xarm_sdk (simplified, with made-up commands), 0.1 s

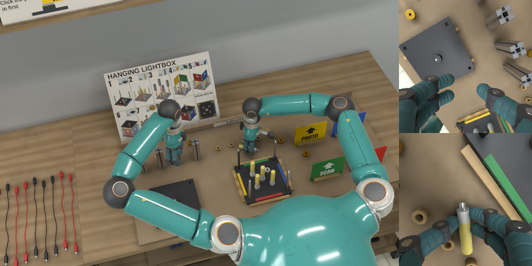R 543 9 35, 0 0 -100, -81 58 0, 11, tips 0 -16 145, 12 12 147, -12 13 147. L 456 303 206, 0 0 -100, 87 -50 0, 28, tips 0 23 145, 12 -22 147, -12 -22 147. Base. Camera -558 350 1549, 63 -8 -77, -22 -97 -8
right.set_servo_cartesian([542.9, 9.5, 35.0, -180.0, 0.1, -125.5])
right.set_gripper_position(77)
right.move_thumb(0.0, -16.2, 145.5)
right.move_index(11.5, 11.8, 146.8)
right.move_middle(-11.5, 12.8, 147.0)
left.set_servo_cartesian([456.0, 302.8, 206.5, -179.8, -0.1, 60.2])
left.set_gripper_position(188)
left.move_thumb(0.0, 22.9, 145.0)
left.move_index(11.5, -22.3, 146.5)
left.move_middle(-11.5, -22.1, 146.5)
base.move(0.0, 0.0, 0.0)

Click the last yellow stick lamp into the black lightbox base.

right.set_servo_cartesian([542.9, 9.5, 46.0, -179.9, 0.1, -125.5])
right.set_gripper_position(0)
right.move_thumb(0.0, -1.3, 138.9)
right.move_index(11.5, 0.2, 142.0)
right.move_middle(-11.5, 2.1, 142.1)
left.set_servo_cartesian([455.8, 302.9, 206.8, -179.8, -0.1, 60.2])
left.set_gripper_position(191)
left.move_thumb(0.0, 23.0, 145.0)
left.move_index(11.5, -21.9, 147.2)
left.move_middle(-11.5, -22.6, 147.0)
base.move(0.0, 0.2, 0.0)
